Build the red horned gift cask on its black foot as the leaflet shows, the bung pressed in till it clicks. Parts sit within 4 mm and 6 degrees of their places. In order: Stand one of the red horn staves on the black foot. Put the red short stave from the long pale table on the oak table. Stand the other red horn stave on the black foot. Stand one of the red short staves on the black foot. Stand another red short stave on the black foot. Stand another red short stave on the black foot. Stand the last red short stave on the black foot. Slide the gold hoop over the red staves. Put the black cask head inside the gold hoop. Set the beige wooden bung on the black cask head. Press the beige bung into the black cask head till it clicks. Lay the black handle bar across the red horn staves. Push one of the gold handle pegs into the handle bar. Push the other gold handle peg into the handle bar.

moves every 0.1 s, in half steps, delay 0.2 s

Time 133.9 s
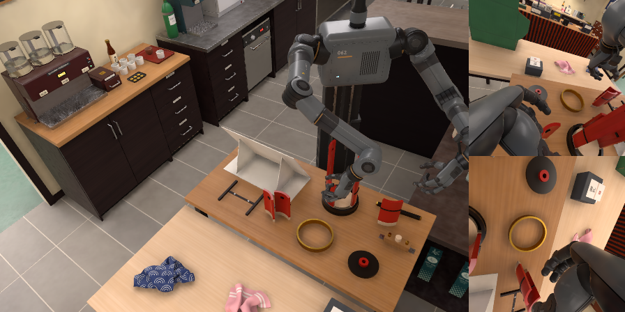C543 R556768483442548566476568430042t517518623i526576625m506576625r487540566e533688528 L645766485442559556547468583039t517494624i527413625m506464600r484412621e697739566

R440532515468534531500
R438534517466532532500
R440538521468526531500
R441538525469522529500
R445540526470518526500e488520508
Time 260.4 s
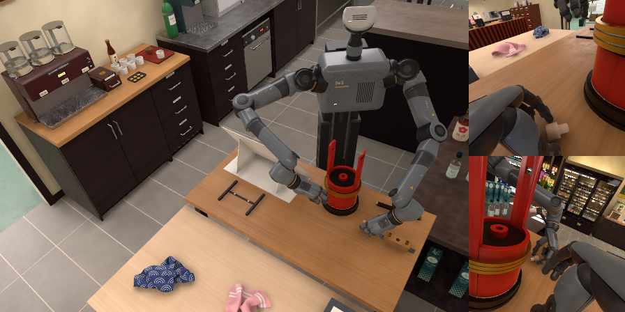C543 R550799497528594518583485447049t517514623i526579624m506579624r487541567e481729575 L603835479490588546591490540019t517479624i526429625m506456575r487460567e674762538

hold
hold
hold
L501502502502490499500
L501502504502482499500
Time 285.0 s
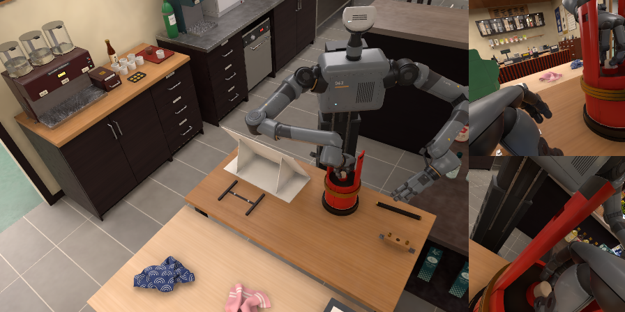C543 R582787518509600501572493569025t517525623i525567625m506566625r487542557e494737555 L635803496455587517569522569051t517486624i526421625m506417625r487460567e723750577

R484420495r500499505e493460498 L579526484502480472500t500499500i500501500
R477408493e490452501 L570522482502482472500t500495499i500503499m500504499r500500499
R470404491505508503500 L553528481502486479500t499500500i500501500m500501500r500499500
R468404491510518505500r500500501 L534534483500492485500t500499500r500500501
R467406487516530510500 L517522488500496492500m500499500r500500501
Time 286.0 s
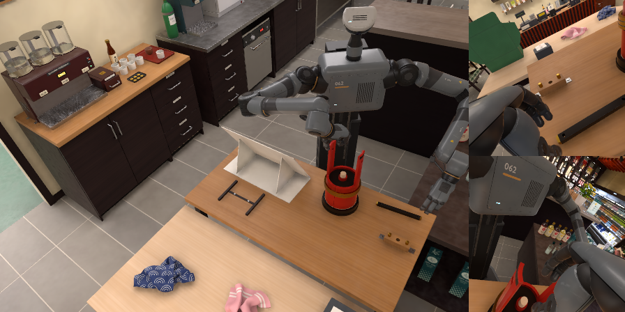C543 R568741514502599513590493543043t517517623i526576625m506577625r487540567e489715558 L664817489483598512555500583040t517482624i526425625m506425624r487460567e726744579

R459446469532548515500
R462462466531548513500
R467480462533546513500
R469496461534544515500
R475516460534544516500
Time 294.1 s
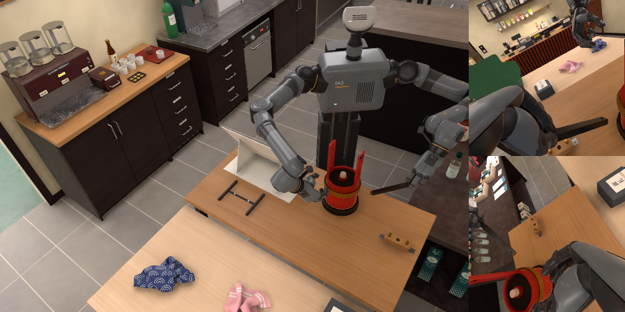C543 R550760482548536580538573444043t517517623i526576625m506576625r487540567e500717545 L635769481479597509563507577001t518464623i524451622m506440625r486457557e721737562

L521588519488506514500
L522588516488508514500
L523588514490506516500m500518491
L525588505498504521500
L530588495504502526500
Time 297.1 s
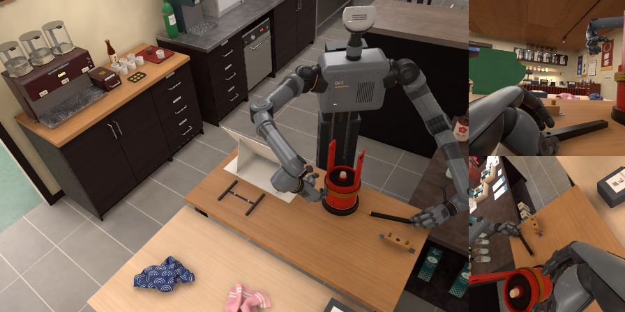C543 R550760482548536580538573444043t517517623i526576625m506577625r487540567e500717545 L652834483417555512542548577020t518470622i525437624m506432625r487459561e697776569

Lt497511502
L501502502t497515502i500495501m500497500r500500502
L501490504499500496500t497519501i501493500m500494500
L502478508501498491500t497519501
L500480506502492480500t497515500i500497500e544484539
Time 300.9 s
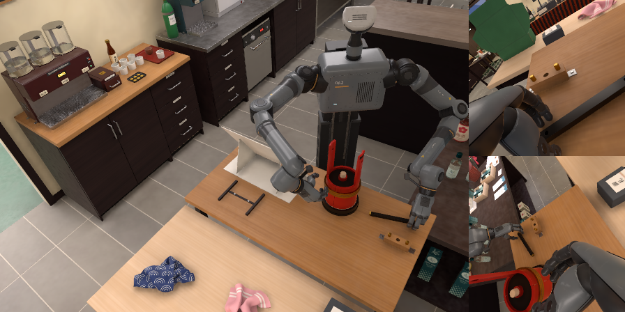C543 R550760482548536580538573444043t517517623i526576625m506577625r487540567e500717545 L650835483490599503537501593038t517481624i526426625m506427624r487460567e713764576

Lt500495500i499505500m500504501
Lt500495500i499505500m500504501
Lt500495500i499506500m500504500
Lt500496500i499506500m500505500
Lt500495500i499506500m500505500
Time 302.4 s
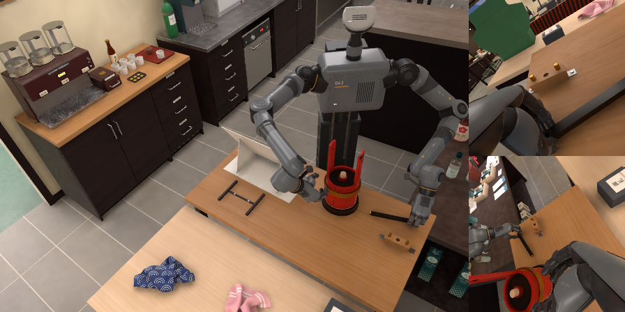C543 R550760482548536580538573444043t517517623i526576625m506577625r487540567e500717545 L650835483490599503537500593012t517469623i525441625m506441624r487460566e713764576

Lt503476491r500500497
Lr500500497
Lr500500497
L501492502
L501474502r500499497
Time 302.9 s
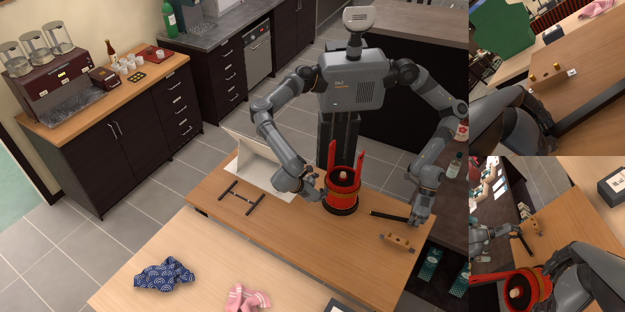C543 R550760482548536580538573444043t517517623i526576625m506577625r487540567e500717545 L650835483490599503537500593010t516468623i525442625m506441624r487460561e713764576

L500456500
L498444501
L495432497r500499499
L493422492501500497500
L489414487502500493500
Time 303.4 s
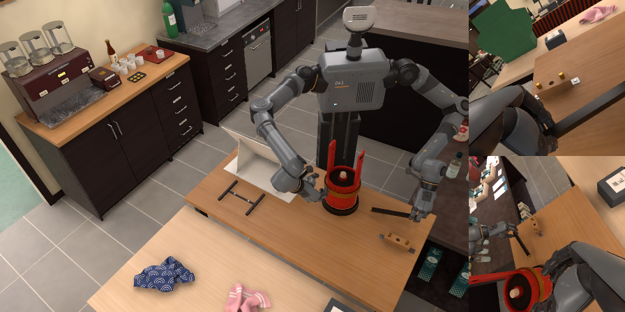C543 R550760482548536580538573444043t517517623i526576625m506577625r487540567e500717545 L650826483490599504536500593010t516468623i525441625m506441624r487459558e716761576

L485404479503498489500
L485400479504498486500e499460450
L483396480503502489500
L483398485502506493500
L482398489501512497500
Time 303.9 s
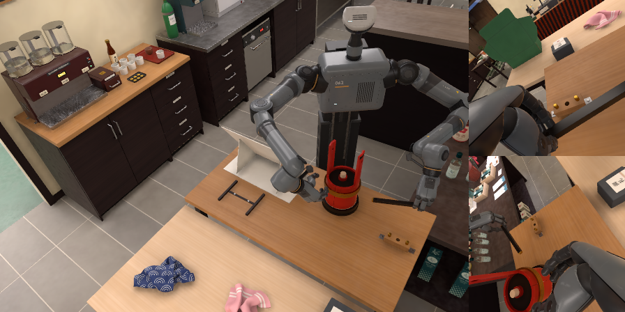C543 R550760482548536580538573444043t517517623i526576625m506577625r487540567e500717545 L647799478499600505535496593010t516468623i525442625m506441624r487458557e718752567

L481400491503516501500
L478404496502518506500
L475414501500522508500
L473428506499524511500
L471446513499522511500
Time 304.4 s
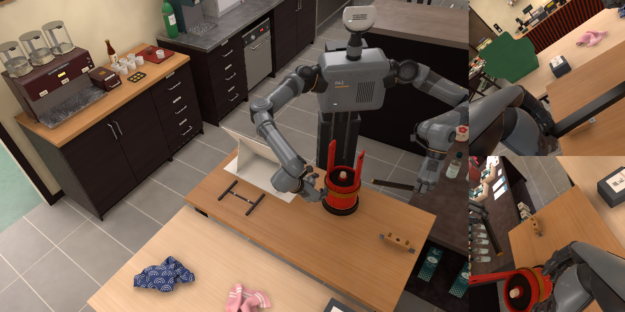C543 R550760482548536580538573444043t517517623i526576625m506577625r487540567e500717545 L641771476499600506548495588010t516468623i525441625m506441624r487458557e717742557

L466462519500516508500
L471478515499510504500
L486492509
L497498503501500502500
L502500499
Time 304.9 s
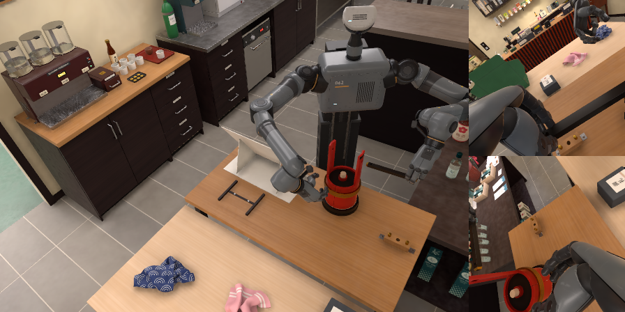C543 R550760482548536580538573444043t517517623i526576625m506577625r487540567e500717545 L633760479493600506561500579010t516468623i525441625m506441624r487458557e715739554

hold
L498502501502500506500
L494504500504500513500
L494504500504500513500
L498502501502500508500
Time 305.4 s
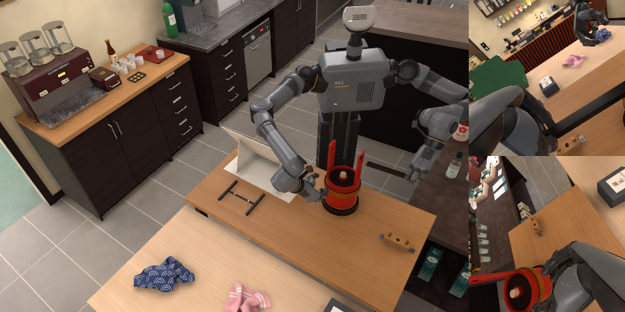C543 R550760482548536580538573444043t517517623i526576625m506577625r487540567e500717545 L633760479491599507561500579010t516468623i525441625m506441624r487458557e715739554

hold
L500500500
hold
L496500501i499515494m500510496r500499499
L491500505499500498500
L488500508
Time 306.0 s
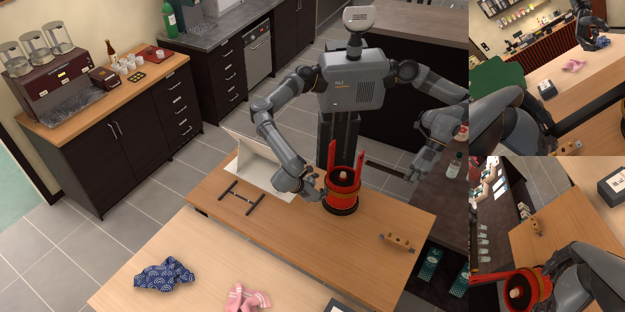C543 R550760482548536580538573444043t517517623i526576625m506577625r487540567e500717545 L632761479484598509561502579010t516468623i525442625m506441624r487458557e716741555

L488500508
L488500510
L488498510
L488500510
L488500510
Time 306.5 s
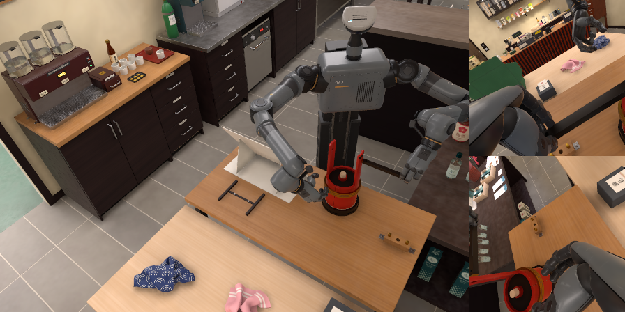C543 R550760482548536580538573444043t517517623i526576625m506577625r487540567e500717545 L629761481485599509561502579010t516468623i525442625m506441624r486457556e715741555

L492498507
L495498504
hold
hold
hold
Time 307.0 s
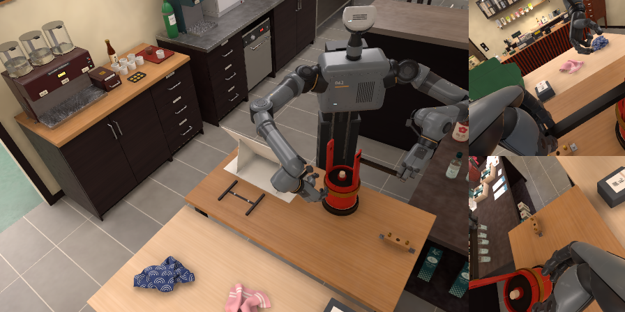C543 R550760482548536580538573444043t517517623i526576625m506577625r487540567e500717545 L626761483485599509561502579010t516468623i525442625m506441624r486457556e714741554

hold
L485500513
L469500527498500501500
L460498532
L460498532
L461498531500502500500
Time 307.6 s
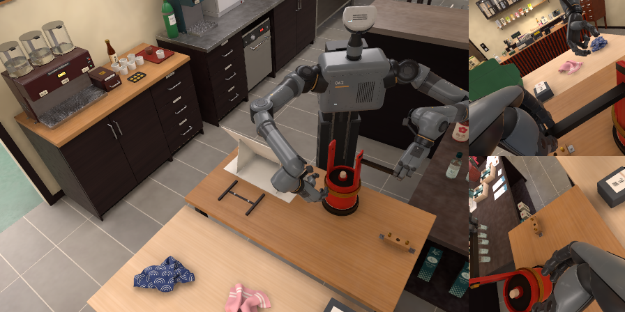C543 R550760482548536580538573444043t517517623i526576625m506577625r487540567e500717545 L623761486485599508561503579010t516468623i525442625m506441624r486457556e714742554

L463500530
L463500530498500501500
L461500531
L461498531
L465498528500502500500
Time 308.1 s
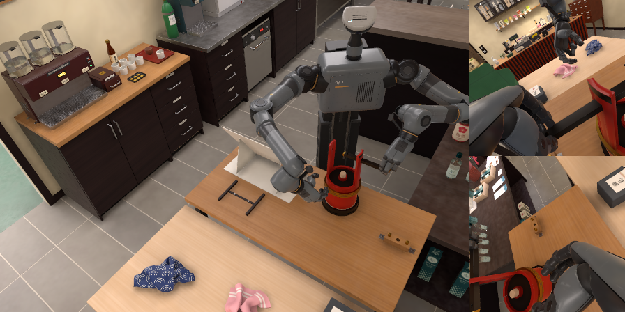C543 R550760482548536580538573444043t517517623i526576625m506577625r487540567e500717545 L612761494485599507561503579010t516468623i525442625m506441624r486457556e710744551

L478500517
L494500506
hold
hold
L497500505498498501500
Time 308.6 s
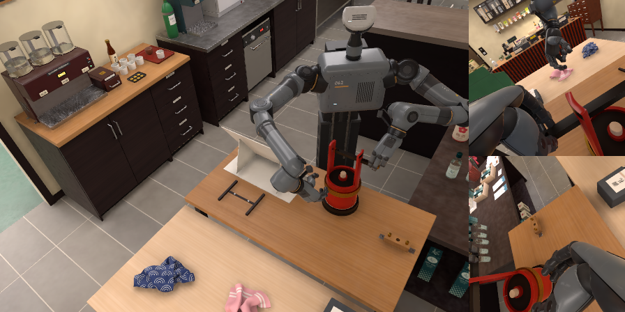C543 R550760482548536580538573444043t517517623i526576625m506577625r487540567e500717545 L605760500486599507562504579010t516468623i525442625m506441624r486457556e707746548

L492498509496494501500
L490498509
L488500510
L488500510499500498500
L490500507
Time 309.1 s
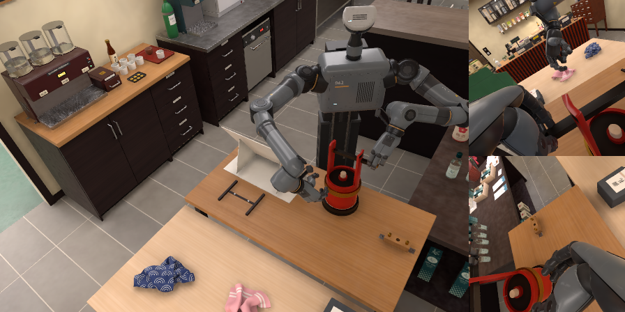C543 R550760482548536580538573444043t517517623i526576625m506577625r487540567e500717545 L604760501485599505560505580010t516468623i525442625m506441624r486457556e706747548

L490500507
L490500509
L494500506
L497500503
hold
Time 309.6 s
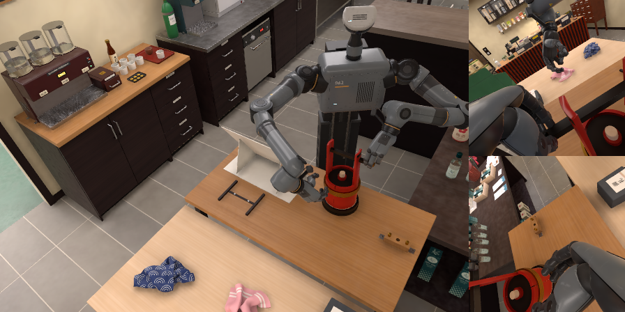C543 R550760482548536580538573444043t517517623i526576625m506577625r487540567e500717545 L601760504486599504559505580010t516468623i525442625m506441624r486457556e704747546

hold
Lt502488496i499508497m500505498
Lt499500500i500501500m500501500
Lt500501500i500499500m500499500
Lt500501500i500498500m500498500
Lt500501500i500498500m500497500
Lt500502500i500497500m500497500
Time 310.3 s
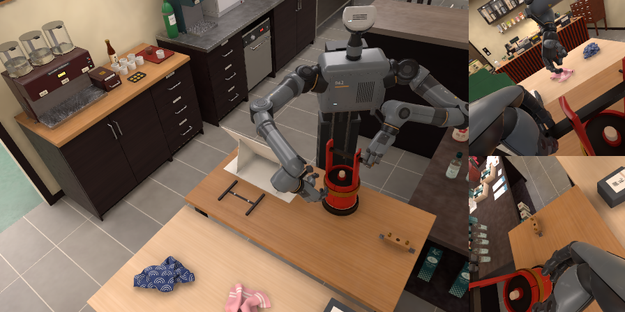C543 R550760482548536580538573444043t517517623i526576625m506577625r487540567e500717545 L601760504486599504560505580014t516471623i525440625m506440625r486457556e704747546

Lt501508500i501490500m500491500r500502504
Lt501507500i501490500m500491500r500503506
Lt501504500r500502507
Lt500501500r500501506
Lr500500504
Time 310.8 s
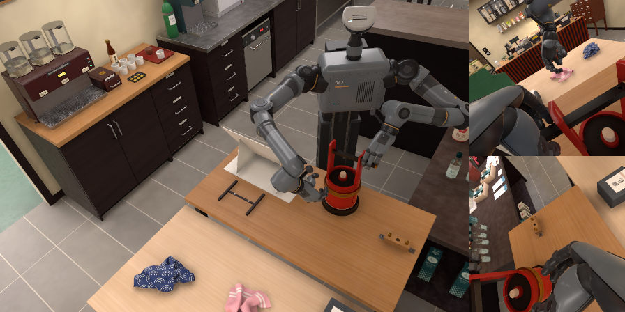C543 R550760482548536580538573444043t517517623i526576625m506577625r487540567e500717545 L601760504486599504560505580031t517477623i526430625m506431625r487459561e704747546

Lr500500503
hold
hold
L519500486
L536500474
L541500477
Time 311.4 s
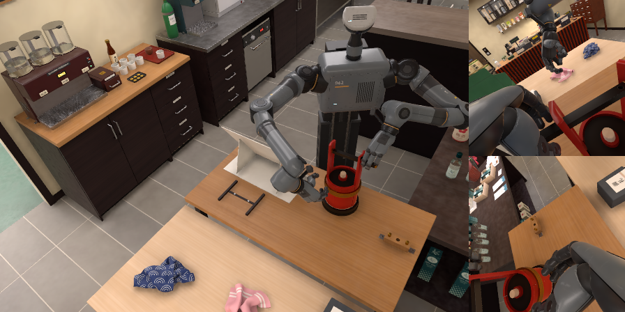C543 R550760482548536580538573444043t517517623i526576625m506577625r487540567e500717545 L601760504486599504560505580033t517478623i526429625m506429625r487460567e704747546

L539502486
L533504504
L523504520e527488525
L507504521e512496513
L495502516e501502502
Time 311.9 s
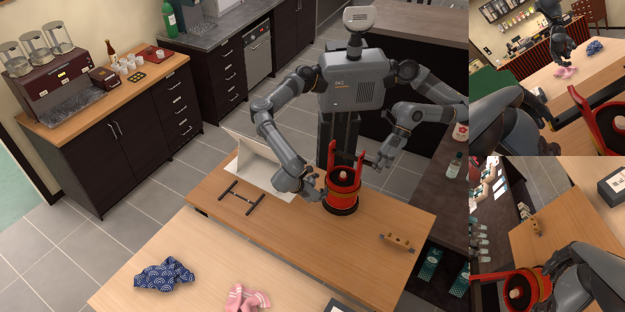C543 R550760482548536580538573444043t517517623i526576625m506577625r487540567e500717545 L610761499485599504560505580033t517478623i526429625m506429625r487460567e711745552

L487500512
L485500511
L485500511
L487500511
hold
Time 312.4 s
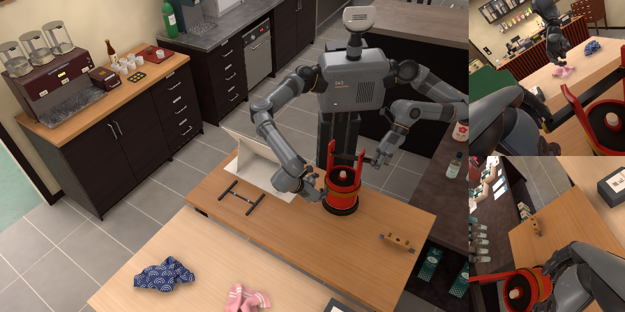C543 R550760482548536580538573444043t517517623i526576625m506577625r487540567e500717545 L609761504486599504560505580033t517478623i526428625m506429625r487460567e712745553

hold
L501500502i500501499
hold
hold
L496496499498492494500
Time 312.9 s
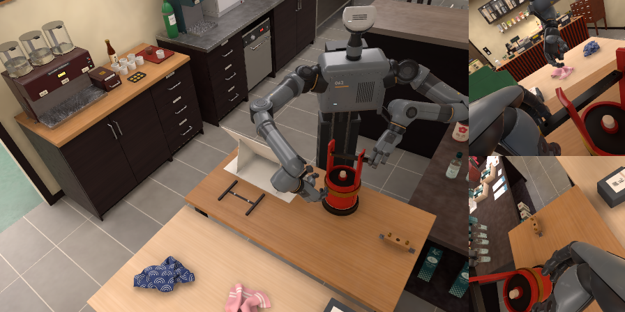C543 R550760482548536580538573444043t517517623i526576625m506577625r487540567e500717545 L608761506486599504560505580033t517478623i526428625m506429625r487460567e711746552

L491492499495486491500
L489492497493484490500
L491494497495484489500
L494494500496490493500
hold
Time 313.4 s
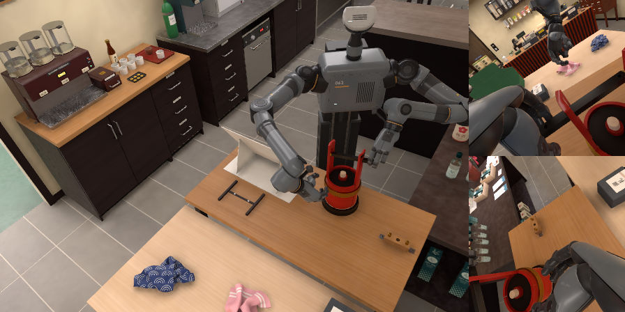C543 R550760482548536580538573444043t517517623i526576625m506577625r487540567e500717545 L607760505490599501554504584032t517478623i526429624m506429625r487460567e707745547

hold
L502500499500500500500
hold
L499502496504502507500
L498502494510502512500
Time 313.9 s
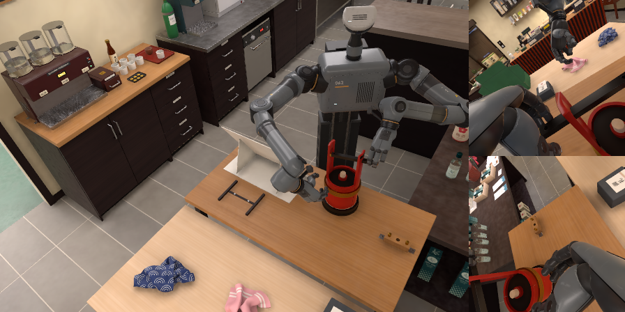C543 R550760482548536580538573444043t517517623i526576625m506577625r487540567e500717545 L606760505494600498549505587032t517478623i526429624m506429625r487460567e705744545

L500502492511502513500
L500502492509504514500
L499500496507502510500
hold
hold
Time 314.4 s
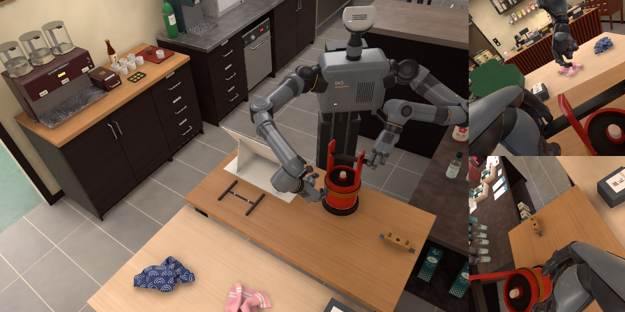C543 R550760482548536580538573444043t517517623i526576625m506577625r487540567e500717545 L605760503485599505551503586032t517478623i526429624m506429625r487460567e707746548

L500500500
Lt500497500i500501500m500503500
L499502496t500495500i500503500m500505500
L498502492m500505500
Lt500496500i500503500m500505500
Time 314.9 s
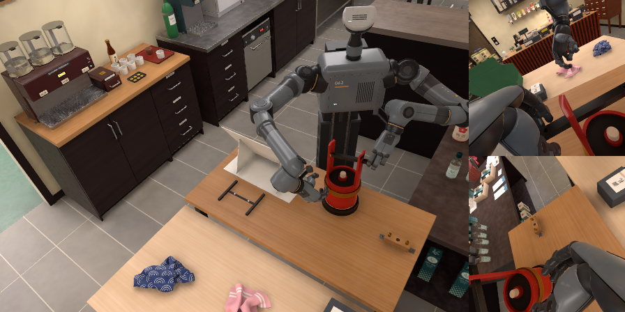C543 R550760482548536580538573444043t517517623i526576625m506577625r487540567e500717545 L605760503483598507550503586032t517478623i526429624m506429625r487460567e707747548

Lt500496500i500503500m500505500
Li500503500m500505500
Lt500496500i500503500m500505500
L500500500t500496500i500503500m500505500
Lt500501500i500503501m500501500
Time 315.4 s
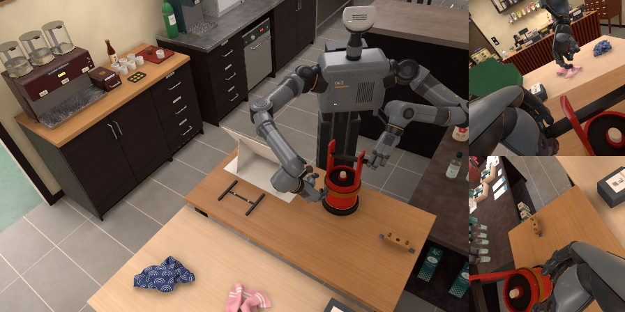C543 R550760482548536580538573444043t517517623i526576625m506577625r487540567e500717545 L605760502483598507550503586018t517470623i525434624m506438625r487460567e706747548

Li500503501
Li500504500
Li499506500
Li499506500
Lt500498500i500501500m500501500
